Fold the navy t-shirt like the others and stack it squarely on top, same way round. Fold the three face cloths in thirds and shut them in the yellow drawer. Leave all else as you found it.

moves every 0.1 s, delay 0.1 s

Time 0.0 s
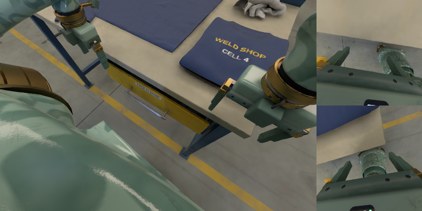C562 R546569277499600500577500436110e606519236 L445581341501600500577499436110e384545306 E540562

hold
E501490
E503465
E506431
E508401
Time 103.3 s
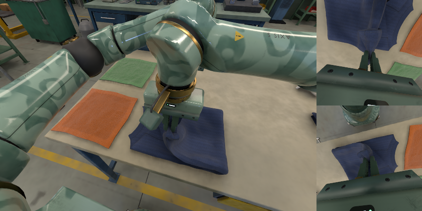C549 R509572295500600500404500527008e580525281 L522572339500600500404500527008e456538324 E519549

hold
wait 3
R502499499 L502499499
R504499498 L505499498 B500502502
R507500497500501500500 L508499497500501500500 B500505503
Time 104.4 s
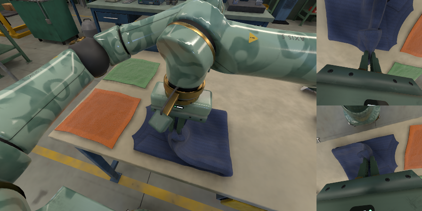C549 R514572294499600500404499528008e585525280 L528572337499600500404499529008e461538322 E519549

R518500493500502499500 L521499493501502499500 B500513509
R519499493500502499500 L522499492501502499500 B500514510
R520499492500502500500 L524499491500502500500 B500515511
R521500492500502500500 L525499491500502500500 B500516511
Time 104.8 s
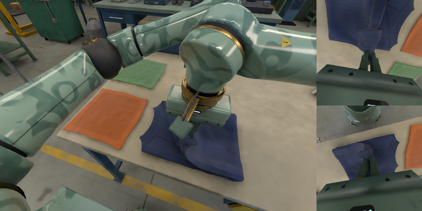C549 R522572291500600500405500531008e593526276 L538572334500600500405500532008e470537319 E519549

R522500492499503500500 L525499491501502500500 B500516511
R521499491 L524499490501502499500 B500516511
R521499491500502499500 L524499490500503499500 B500515511
R520499491500502499500 L523499490 B500515510
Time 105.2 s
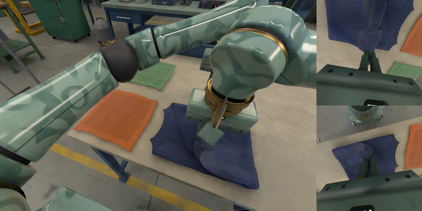C549 R531572287499600499406499534008e602526271 L549572330500600500406500535008e481536314 E519549

R519500492500502500500 L522499490501502500500 B500514510
R517500493500502500500 L520499491501502500500 B499513509
R515499493500502499500 L518499493 B499512508
R513499493 L516499493500501500500 B500510507
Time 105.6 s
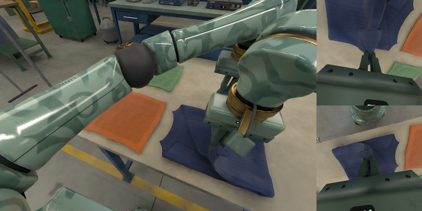C549 R540572284499600500407499537008e609526265 L558572326499600500407499538008e491535308 E519549

R510500495500501500500 L512499494 B500508506
R509500496 L510499496501501499500 B500506505
R505499496500501500500 L506499497501501499500 B500505503
R502499498 L503499498
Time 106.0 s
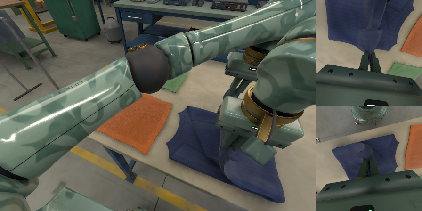C549 R544572282499600500408499539008e613527262 L563572324500600500408500539008e496534304 E519549

hold
hold
hold
hold
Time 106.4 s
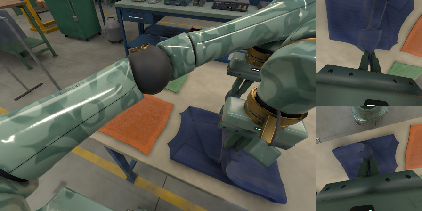C549 R544572282500600500408500539008e613527261 L564572324500600500408500540008e496534304 E519549

hold
hold
R494506502499500497500 L494506502499500497500
R487513505498500494500 L487513504497500494500
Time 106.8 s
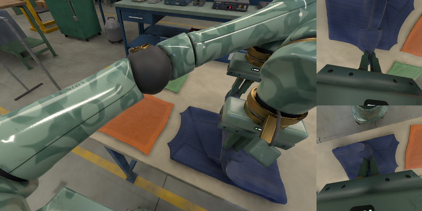C549 R544573282500600500408500539008e612527263 L564572324500600500408500540008e494535306 E519549

R483515507497500492500 L483516506496499493500
R484515506497499492500 L483516506496499493500
R485515505497500493500 L485515505497500493500
R485515505497500494500 L485515504497500493500
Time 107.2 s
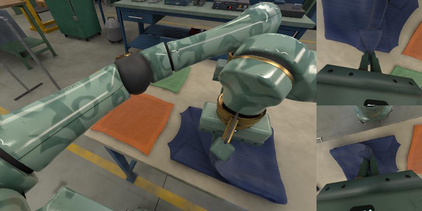C549 R538580285512599495408512538008e600527272 L557579327511599496408512538008e482545314 E519549

R487515505498500494500 L487516504497500493500
R489516504498500494500 L489517504497500494500
R490516503498500494500 L490517503497500494500
R491516503498500494500 L491516503497500494500
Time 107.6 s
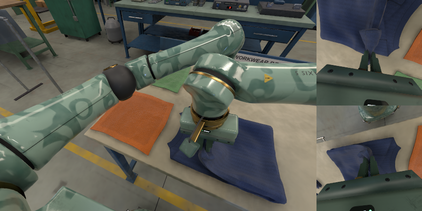C549 R532587287521597491410523538008e590528278 L551586329521598492410522537008e472555317 E519549

R490516504498500495500 L490516503497500495500
R491516504498500495500 L491516502497500495500
R492517503498500494500 L492518502498500494500
R492517502498500494500 L492518502498500493500
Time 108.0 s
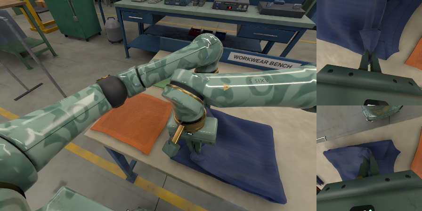C549 R528594289529595488412531537008e581531282 L547593330529595488412531536008e465564317 E519549

R492517502498500494500 L493518502497500493500
R493516502498500494500 L494516502497500494500
R496510501 L496510501
hold
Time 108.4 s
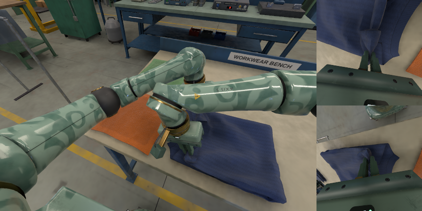C549 R525602290537591484416540535008e574534284 L545601332537592485415540535008e460571315 E519549

R500500500500500500500 L500499499500500499500
L500499499
L500500500500500500500
R500499499
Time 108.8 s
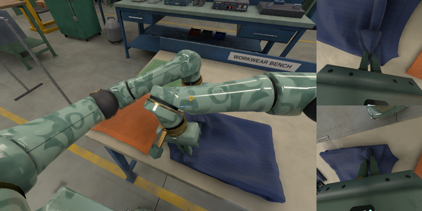C549 R525602290538591484416541535008e573534284 L544601332538591484416541535008e459571315 E519549

L500499499
hold
hold
hold
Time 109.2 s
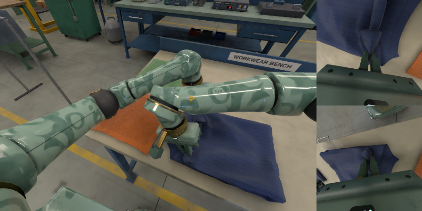C549 R525602290537591484416541535008e574534284 L544601332538591485416541535008e459571315 E519549

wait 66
R499499500501500501504 L499499500501500501504
R498499501501499502515 L498499500501500502515
R498499500501499503500 L498498500501500503500
R498499500501500503511 L498498500501500503511
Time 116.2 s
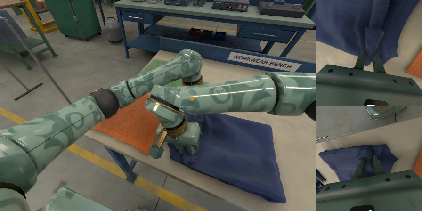C549 R525602290536592485415539535023e574534284 L544601332536592485415539535023e459571315 E519549

R498498500501500503500 L498498500501500503500
R497499501501500503500 L496499501502500504500
R491500503503500507500 L491500503503500507500
R485501505505500511500 L486501506504500510500
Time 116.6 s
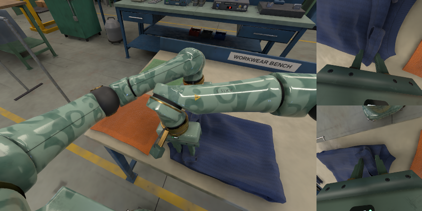C549 R523602291531594487413533536034e577535283 L543601332530595488413533536034e460568316 E519549

R483502506505500513500 L482502507505500513500
R483502507505500512500 L482501507505500513500
R484501506504500510500 L484500507504500510500
R485500506503500508500 L484499506503500507500
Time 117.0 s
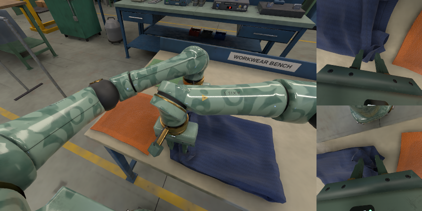C549 R516602294513599494408515537034e579541282 L535601335513599494409514538034e461562318 E519549

R485500506503500506500 L485499506503500506500
R485499505503500506500 L485500506503500506500
R485499505502500506500 L486500505502500506500
R487499505502500505506 L487498505502500505506
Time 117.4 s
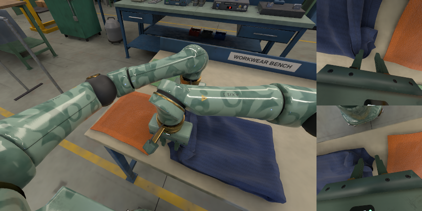C549 R510602296504600498408504538034e578544282 L529602338504600499408504538034e459560320 E519549

R492494502502500503500 L492493504
R498488499501500501507 L499487501500500501509
R501485497 L503484499
R502484497500500500505 L503485499500500500506
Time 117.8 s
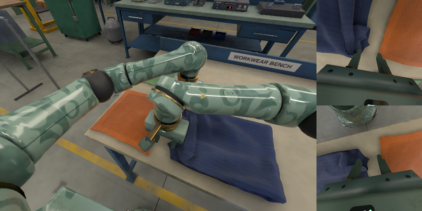C549 R507600297500600500408500538045e578543283 L526599340500600500408500538045e458557320 E519549

R502484497e502495500 L502485501
R502486497e502496500 L502486501
R501492498 L502491500
R500497499
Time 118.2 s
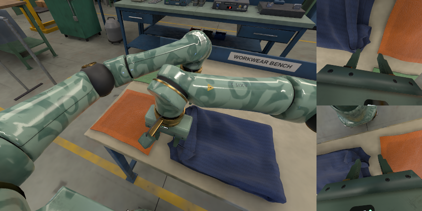C549 R508593296500600500408500538050e579539282 L528592340500600500408500539051e459552321 E519549

hold
hold
L500499499
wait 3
R502500499500500500489 L502500499500500500488
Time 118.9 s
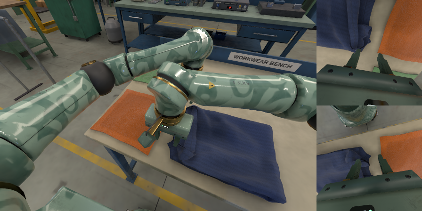C549 R508593296500600500408500538050e579539283 L528591340500600500408500539051e459552321 E519549

R513500497 L511500494
R524501494500500500489 L522500488500500500489
R530501492 L527500486
R530501492500500500488 L527500486501500500489
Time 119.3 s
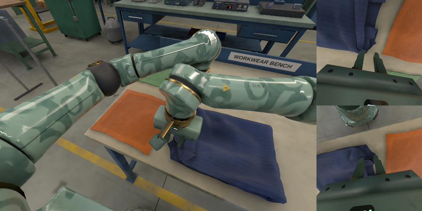C549 R516593294500600500408500538028e587540280 L535592336500600499408500538027e466551320 E519549

R529501493 L527501486
R529502493 L526502486
R526506492 L524505488
R521510491 L521509490
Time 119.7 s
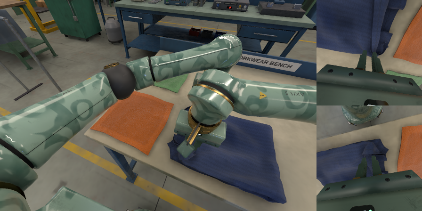C549 R528594292500600500408500538016e597540275 L546593331500600500408500538016e475551316 E519549

R519512492 L520512492
R518512492 L519512492
R512513494 L512513494
R504515498 L504515497
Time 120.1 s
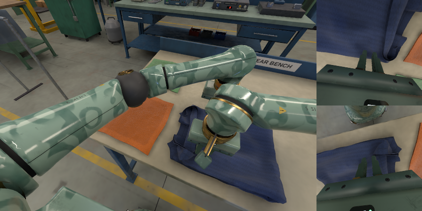C549 R536599288500600500408500538016e605542269 L554598327500600500408500538016e484553311 E519549

R500516500 L500516499
R499515500 L499514500
R494509502 L494509502
R487503504 L487503505
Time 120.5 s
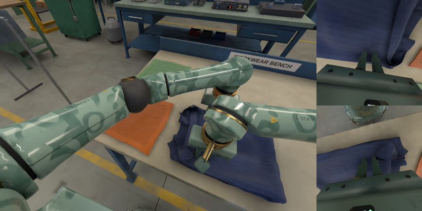C549 R535606288500600500408500538016e605547269 L554605327500600500408500538016e484557310 E519549

R483500506 L483500507e485507506
R483499506 L484500506
R484500506 L484500506
R485500506 L484500506
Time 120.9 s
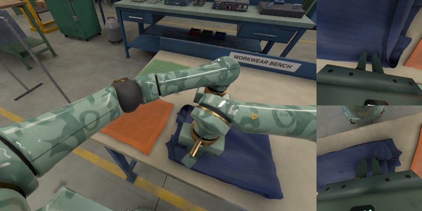C549 R529607291500600500408500538016e599547273 L547605330500600500408500538016e477560313 E519549

R484500507 L484500506
R484499507 L484500506
R484500506 L484500506
R484500505 L484500506
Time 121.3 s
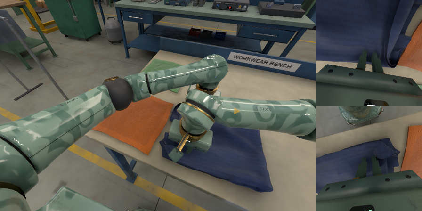C549 R522607294500600500408500538016e592548277 L540606333500600500408500538016e470561316 E519549

R484500505 L484500505
R485500506 L484500505
R485500506 L484500506
R484500506 L485500506
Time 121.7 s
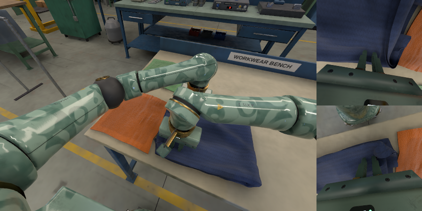C549 R515607297500600500408500538016e585548280 L533606336500600500408500538016e464562318 E519549

R484500506 L485500506
R485498505500500500512 L485499506500500501512
R490488502 L490488504
R494476498500500500512 L496476503500500500516
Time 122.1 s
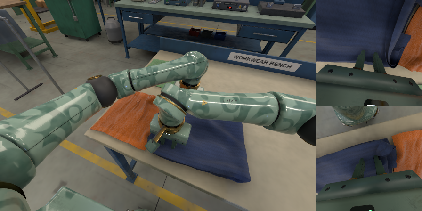C549 R509605299500600500408501538028e580547282 L528604338500600500408500538028e459560319 E519549

R496470496 L499470503
R497472496 L499471503
R498483498 L499482502
hold
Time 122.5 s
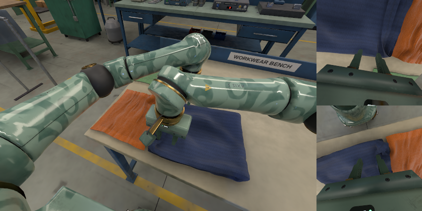C549 R508595298500600500408500538040e579540283 L527593340500600501408500539040e459553321 E519549

R500499499
hold
hold
hold
hold
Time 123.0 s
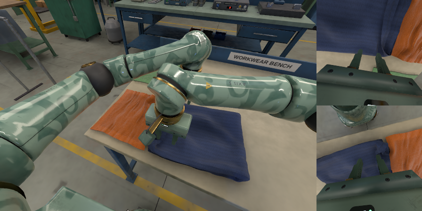C549 R508594298500600500408500538040e579540283 L527593340500600500408500538040e459553321 E519549

hold
R502500499500500500507 L501500499500500500507
R513503496500499500500 L510502497500498500500
R524506493500497500512 L519505494500497500506
R530507491500496501500 L525507493500496500500
R530507491500496501506 L524507493500496500507
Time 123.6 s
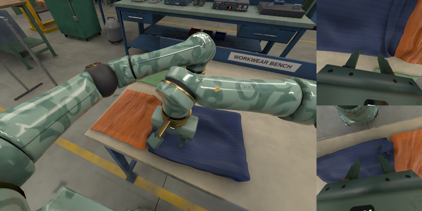C549 R513596296500600500407500536054e584541281 L531594338500600500407500536053e463553320 E519549

R530507491500496500500e529506486 L524507493500496500500
R528508491500497499500 L523508494500497500500
R522516493500498500500 L518516494
R513522495 L512522495501499499500
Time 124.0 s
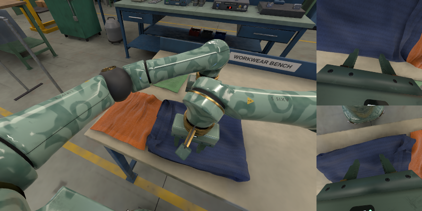C549 R527600292500600500405500531060e599544273 L543599336499600499405499531060e475555315 E519549

R505516497 L506516498
L502505499
hold
hold
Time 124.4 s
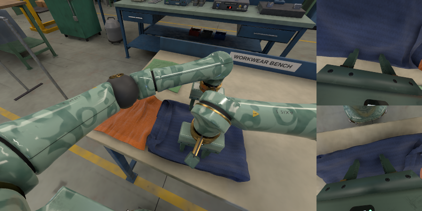C549 R530606291499600500405499530060e600547272 L545604335500600500405500530060e476557314 E519549

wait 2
R500500499
L499500499
hold
R500501500 L500501500
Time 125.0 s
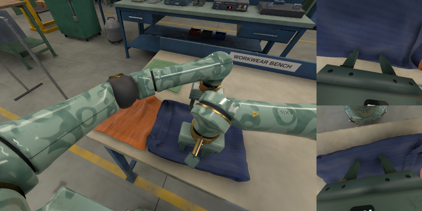C549 R530606291499600500405499530060e600547272 L545605335500600500405500530060e476557314 E519549

hold
L500501499
hold
R499500499
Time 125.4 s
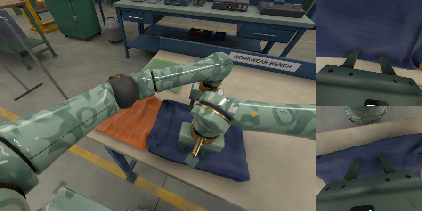C549 R530606291499600500405499530060e600547272 L545605335500600500405500530060e476558314 E519549

L500500500
hold
R500500500
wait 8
R500502499500500499500 L500502499
R501504499 L500503499
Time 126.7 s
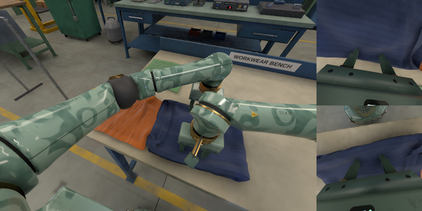C549 R530606291500600500405500530060e600547272 L545605335500600500405500530060e476558314 E519549

R505503498500499500500 L503502498
R511501496500498500500 L507501497500498500500
R513500495500497500500 L509500496500497500500
R513500495500497500500 L509500496500497500500
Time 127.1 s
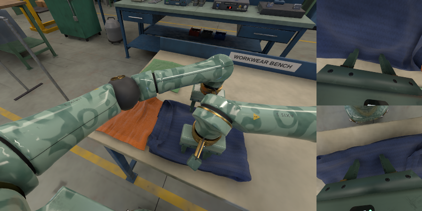C549 R533608290500600500404500528060e603547270 L547606334500600500404500528060e479558313 E519549

R513500495500497500500 L508500497500497500500
R513500495500497500500 L508500497500497500500
R513500495500497500500 L509499496501497500500
R513500495500497499500 L508499496501497500500
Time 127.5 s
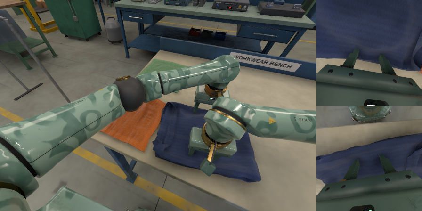C549 R538607289500600500403500524060e607546267 L550606333500600499403500524060e482557311 E519549

R514500495500495499500 L505500497500495500500
R515500496500493500500 L503500498500493500500
R515500497500492500500 L502500498500491499500
R514499497500491500500 L501500497500491499500
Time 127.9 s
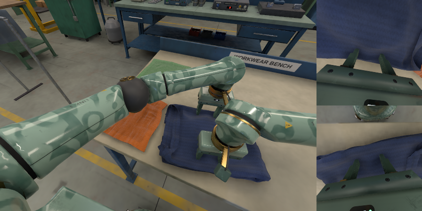C549 R545608287500600500401500515060e613544262 L553606331500600500401500515060e484556310 E519549

R514499496500491500500 L500500497500492500500
R515500496500491500500 L501500497500492500500
R515500496500492500500 L502499497500491500500
R514500496500492500500 L501499497500491500500
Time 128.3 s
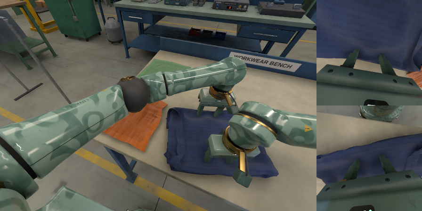C549 R551607285500600501400500501060e618542256 L553606330500600500400500502060e484556310 E519549

R514500497500490499500 L499500497500491500500
R514500498500489499500 L497500495500489500500
R513500499499489500500 L495500494500488500500
R514500499499489500500 L495500495500489500500
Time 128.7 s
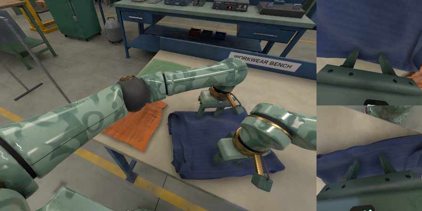C549 R558607284500600501401500486060e622540252 L553606329500600500401500486060e483556311 E519549

R514500499500488500500 L495500495500489500500
R513500498500488500500 L495500494500488500500
R513500498500489500500 L496500494500488500500
R513500498500489500500 L496500494500489500500
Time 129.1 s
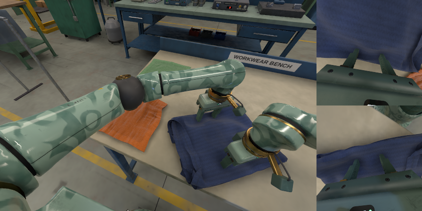C549 R563608284500600500404500471060e624539248 L551606327500600500404500471060e480557312 E519549

R511500499500489500500 L494500492500489500500
R508500500500488500500 L492500490500489500500
R507499500500489499500 L491501490500489500500
R507499500501489499500 L491501490500488500500
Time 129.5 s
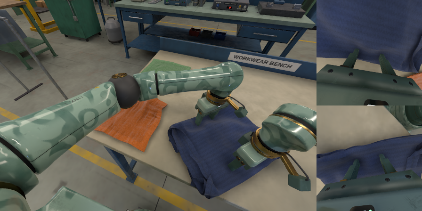C549 R568608284500600500411500455060e627537244 L549606323500600500410500456060e477557314 E519549

R507500500500489500500 L492500490499488500500
R507500500500489500500 L492500490499489500500
R507500500500489500500 L492500490500489500500
R507500500500488500500 L491500489500489500500
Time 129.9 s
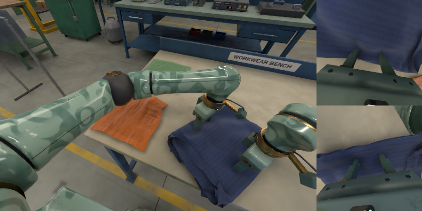C549 R571607284500600500420500441060e628536242 L545606319500600500420500440060e473556316 E519549

R506500499500488500500 L491500487500489500500
R505500499500489500500 L492500486500489500500
R504500499500489500500 L493500485499489500500
R505500499500489500500 L493500485499488500500
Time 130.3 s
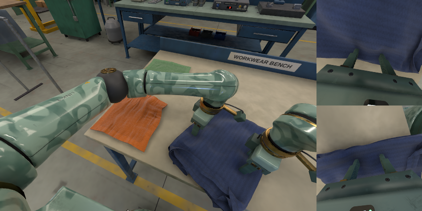C549 R574607284500600500433500426060e629535239 L541606313500600500433501426060e469555318 E519549

R505500499500489500500 L493500485500488500500
R504500498500489500500 L493500484500489500500
R502500497500490500500 L493500484499491500500
R499500496500491500500 L492500484499492500500
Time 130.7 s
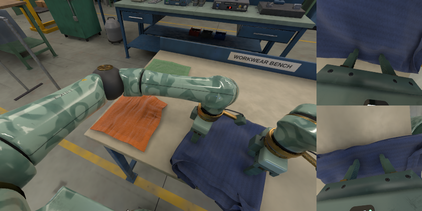C549 R576608283500600500446500416060e630534238 L538606307500600500446500416060e467553319 E519549

R498500495500492500500 L492500484500492500500
R498500494500493500500 L492500484500493500500
R499500494500493500500 L493500484500493500500
R499499495500493500500 L494500485499493500500
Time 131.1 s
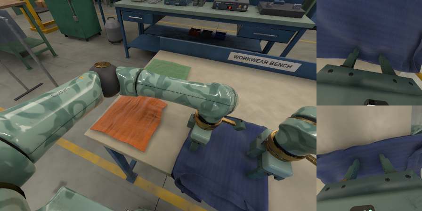C549 R575608281500600500457500410060e630533237 L535606300501600500456500410060e465552320 E519549

R499499497 L496500490
R499500499500499500500 L498500496500499501500
hold
L500500500500500500500
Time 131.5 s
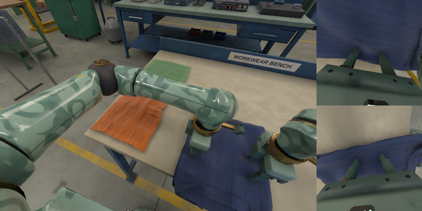C549 R575607280500600500461500408060e630533236 L534606297500600500461500408060e465551320 E519549

hold
hold
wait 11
E490503
E466508
